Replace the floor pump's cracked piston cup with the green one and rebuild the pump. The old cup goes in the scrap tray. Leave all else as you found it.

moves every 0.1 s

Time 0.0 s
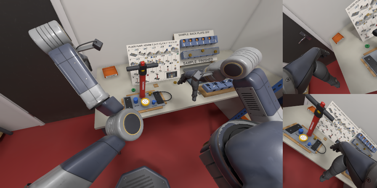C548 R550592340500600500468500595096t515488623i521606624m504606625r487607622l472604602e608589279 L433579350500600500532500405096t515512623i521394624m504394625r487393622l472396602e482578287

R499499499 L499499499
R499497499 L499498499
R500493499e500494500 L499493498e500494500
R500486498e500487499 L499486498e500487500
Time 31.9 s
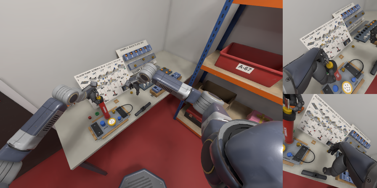C548 R482625374500600501441500581055t515512625i524581626m506582625r490541566l479539559e567593321 L430627354532594512535500406020t516477606i517429608m506456574r490460566l478461559e385600256

R483454498499505500500e482471519
R484458499499505500500e481473516 Lt501500501i499500500
R486463499500504500500
R490471499500503500500
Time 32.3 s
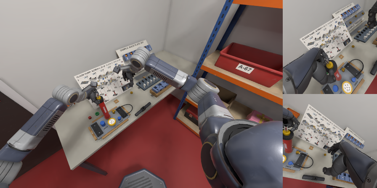C548 R475607374500600500447500585055t515512625i524581626m506582625r490540566l479539559e560582328 L430627354532594512535500406020t517477606i517429608m506456574r490460566l478461559e385600256

R494481499500502500500
R497490499 Li499499500
hold
hold
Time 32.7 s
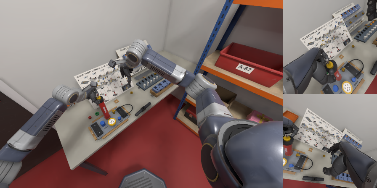C548 R473602373500600500449500586055t515512625i524581626m506582625r490540566l479539559e557578330 L430627354532594512535500406020t517477606i517429608m506456574r490460566l478461559e385600256

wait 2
Lt500496500i500504500
Lt500495500i500505500
hold
Li501505500
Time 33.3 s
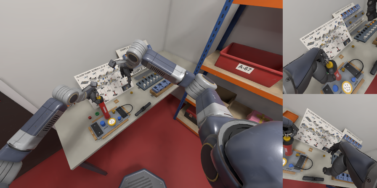C548 R473602374500600500449500586055t515512625i524581626m506582625r490540566l479539559e557579330 L430627354532594512535500406015t517474606i517433608m506456574r490460566l478461559e385600256

Li501505500
Lt500498500i501505500
Lt500497500i500505500
Li499500500
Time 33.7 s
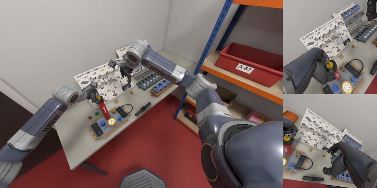C548 R473602374500600500449500586055t515512625i524581626m506582625r490540566l479539559e557579330 L430627354532594512535500406011t517473606i518438608m506456574r490460566l478461559e385600256

Lt500498499i500502498r500500499
Lt500495498i501505497m500500497r500500497l501499498
L500499499t500494497i501508496
L500488499m500500497r500500497l501499497
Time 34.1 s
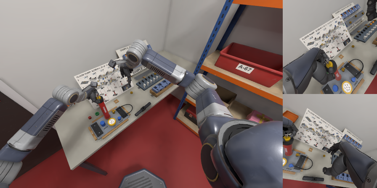C548 R473602373500600500449500586055t515512625i524581626m506582625r490540566l479539559e557579330 L430627354532594512535500406009t518471606i518437608m506456572r490460564l479460558e385600256

L500475499t500495498i501508497m500500497r500500497e495485508
L501461499t500498499i501506498m500500497r500500497l500500498e493477512
L498453499i501505498m500500497r500500497l500500498e494475513
L485460499500499500500m500500497r500500497l500500498e493479506
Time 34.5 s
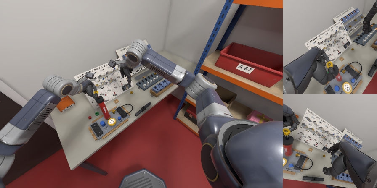C548 R473602373500600500449500586055t515512625i524581626m506582625r490540566l479539559e557579330 L429612354532594512535500406009t518470607i518437608m506456568r490460561l479460555e383592260

R500500499500501500500 L470475500500498500500t499498499m500500497l500499498e491486496
R495500497500505500500 L459497500500498500500r500499498
R489499494500509500500 L456516500500498499500l500499499
R483500491501513500500 L461531499500496499500r499499499
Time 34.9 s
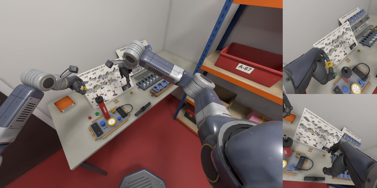C548 R471602372500600500455500589055t515512625i524581626m506582625r490540566l479539559e554578330 L413609355532594513538500408009t518470607i518437608m506456565r490459558l479459553e379591255

R479500489501516500500 L468539499500495500500t499498498i501506497r499499499e502518484
R478500489500517500500 L475543500500495501500t499497498i501507497m500499499l500500499e504518486
R479500490500518500500 L478545500500496501500i501506497m500499498r500499498e506519488
R479500489500518500500 L480546499500496500500t500497498i501507497e508520489
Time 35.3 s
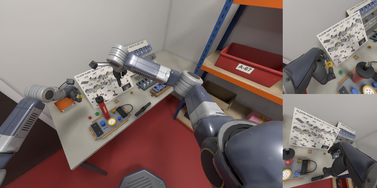C548 R461602368500600500479500598055t515512625i524581626m506582625r490540566l479539559e542575332 L401628355531594515544499410009t517470607i518437608m506455564r490458557l478459552e381599248

R479500489500517500500 L479546499501496500500t500499499i501505498r500499499e509518490
R479501489500517499500 L479546499501496501500t500498498i501506497e509516493
R479500489500518499500 L479546499500496501500t499497498i501507497
R478500489500518500500 L480546500500496500500t499496498i501508497l500499499
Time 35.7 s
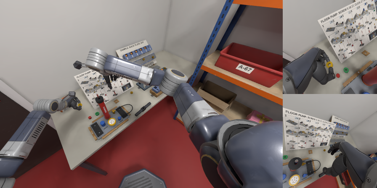C548 R451602364501600500506500600055t515512625i524581626m506582625r490540566l479539559e525573331 L391649355530594516549500413009t518470606i518437608m506455563r490458557l478459552e385607245

R479500489500517500500 L481545500500496500500t500495497i502508496
R479500489500517500500e463491488 L483546499501497501500t500494497i502509496r500499499e509509504
R479500490500518500500e462491484 L487547499501497501500
R479500489501518500500e462492481 L492545499i501510495
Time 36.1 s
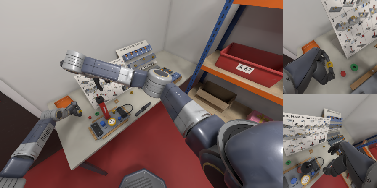C548 R443603360500600500530500596055t515512625i524581626m506582625r490540566l479539559e509569325 L384667355529594518553500415009t517470607i518437608m506455563r490457556l478458551e390611245

R480500489501517500500e463490479 L497540499
R483501491500517500500 L500530500
R486505492500517500500 L501520500
R488518492500512501500 L501514499t500495497i502508496m500500499
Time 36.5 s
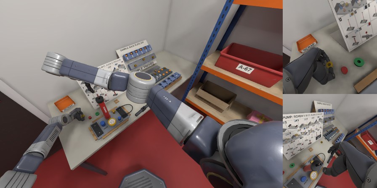C548 R433604356501600500557500582055t515512625i524581626m506582625r490540566l479539559e493565315 L382684355529594518554500416009t517470607i518437608m506455563r490457556l478458551e394614249

R490531493501506501500 L501510499t499498498i501506497
R495539496 Lt499499499i501505498m500500501r500500501
R500539499500500500500 Lr500501501l501501501
R502531500
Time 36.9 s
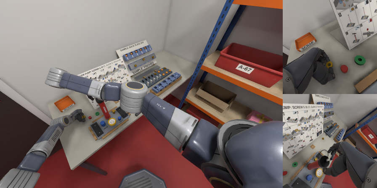C548 R430620354500600500561500579055t515512625i524581626m506582625r490540566l479539559e489572310 L382687356529594519554500416009t517470607i518437608m506455564r490457556l478458551e395614250

R502520499 Lm500501501r500501501
R502510498 Li501506497
Li501505498l500500501
hold
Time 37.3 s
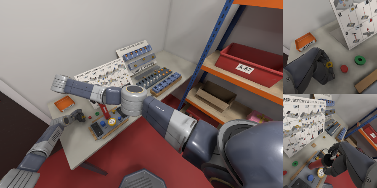C548 R430626354500600500561500579055t515512625i524581626m506582625r490540566l479539559e489575310 L382687356529594519554500416009t517471607i518438608m506456565r490458557l478459552e395614250

R502499500
Lm500500501
hold
hold
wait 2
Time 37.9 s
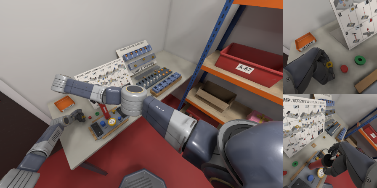C548 R430626354500600500561500579055t515512625i524581626m506582625r490540566l479539559e489575310 L382687356529594519554500416009t517471607i518437608m506456565r490458558l478459553e395614250

R503499499
hold
hold
hold
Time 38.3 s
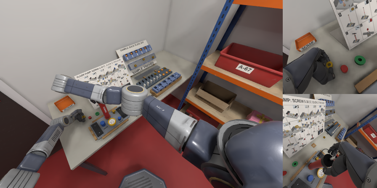C548 R430625354500600500561500579055t515512625i524581626m506582625r490540566l479539559e489575310 L382687356529594519554500416009t517471607i518437608m506456565r490458558l478459553e395614250

R502508499 Lt500499499i501504498
R501516499 Li500501500
R501517499 L502498499t500501500i500499500
R501512499 L502496499t500503500i500498500
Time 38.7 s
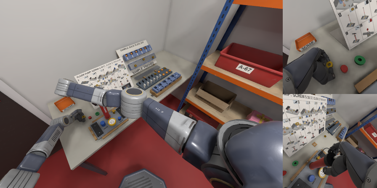C548 R430632354500600500561500579055t515512625i524581626m506582625r490540566l479539559e489578309 L382687355529594519554500416010t517471606i518436609m506456565r490458558l478459553e395614250

R502507499 L501487499t500504501i500497499
L501475498t499505501i499496499
L503464493500501500500t499505500i499493500m500501504r500502503l501502502
L505459486500502500500t500503499i499495500m500500506r500503504l500501504e487496480
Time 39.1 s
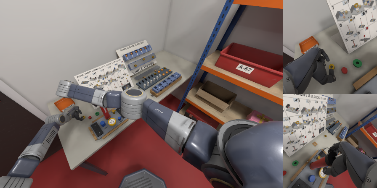C548 R430633354500600500561500579055t515512625i524581626m506582625r490540566l479539559e489578308 L383675353529594519554500416019t516477607i517431608m506457568r490459559l479460554e392614246

L507462475500505500500t500501499m500500506r500501506e488497472
L508468465499508500500m500500505l500500503e491500466
L510472461499509499500r500499503e495502464
L511474460500509499500r500500502l500500502e498501465
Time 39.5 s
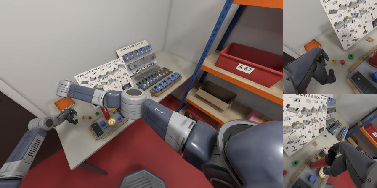C548 R430633354500600500561500579055t515512625i524581626m506582625r490540566l479539559e489578309 L386661339530594516545500410020t517477606i517429608m506457574r490460564l478460557e389614231

L510477463500508499500r500500502l500500502e499500468
L508480468499507500500
L507485476499506500500
L505489484500505499500l501501501
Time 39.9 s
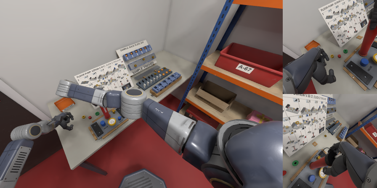C548 R430633354500600500561500579055t515512625i524581626m506582625r490540566l479539559e489578309 L389654327531594513536501407020t517477606i517429608m506457574r490460566l478460559e389614218

L503495491
L502498496499501500500
L502499499
hold
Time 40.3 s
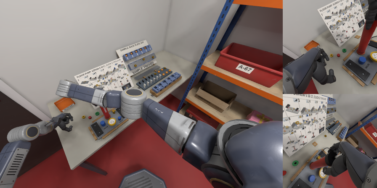C548 R430633354500600500561500579055t515512625i524581626m506582625r490540566l479539559e489578309 L389653325532594511535500406020t517477606i517429608m506457574r490460566l479461560e389614217

hold
hold
hold
L502499500
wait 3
Rt500505500i500495500m500495500
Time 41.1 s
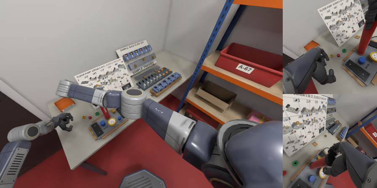C548 R430633354500600500561500579055t515512625i524581626m506582625r490540566l479539559e489578309 L389653325532594511535500406020t517477606i517429608m506457574r490460566l479461560e389614217

hold
Rt500505500i500495500m500495500
Rt500504500i500495500m500495500
Rt500504500i500494500m500495500
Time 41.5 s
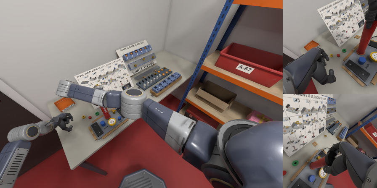C548 R430633354500600500561500579042t515518625i524574626m506575625r490540566l479539559e489578309 L389653325532594512535500406020t517477606i517429608m506457574r490460566l479461560e389614217

Rt500504500i500494500m500495500
Rt500504500i500494500m500495500
Rt500505500i500494500m500495500
Rt500505500i500497500m500495500
Rt500502499m500499499
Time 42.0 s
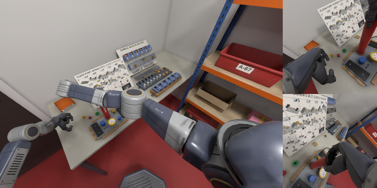C548 R430633354500600500561500579033t515521625i524569626m506569626r490540566l479539559e489578309 L389653325532594512535500406020t517477606i517429608m506457574r490460566l479461560e389614217

Rt501515497i499492498m500494498r500500499l500500499
Rt502528492i498485496m500488495r500500497l500500497
Rt503536487i498481493m499483493
Rr500500497l501501497
R502499499500497500500t503535487i497480493m499482493r500500497l501501498
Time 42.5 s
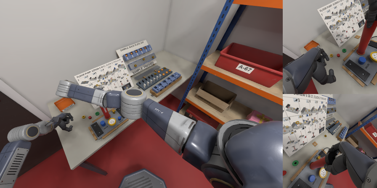C548 R430633354500600500561500579029t515523624i525567625m505568625r490540563l479540556e489578309 L389653325532594512535500406020t517477606i517429608m506457574r490460566l479461560e389614217

R502499499500492500500l501501498
R502499499500487501500r500500497l500500498e516502515
R502499499500484501500
R502499499500482500500r500501497l500500498
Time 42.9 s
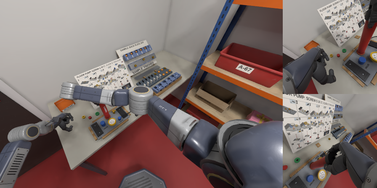C548 R430633354500600501543499590029t516524624i524568625m505568625r490540559l479540554e495580314 L389653325532594512535500406020t517477606i517429608m506457574r490460566l479461560e389614217

R502499499499481500500
R502499499499478500500
R502499499500473500500r500501498l500501498
R502499500500465501500
